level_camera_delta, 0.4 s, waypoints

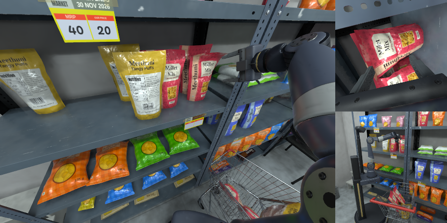R 248 146 486, -39 41 82, 18 91 -37, 83. Base. Head 13 38. Camera 1616, 0 61 79, 100 0 0

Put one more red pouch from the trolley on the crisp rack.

R579587423481499490503 B500500500 E499500
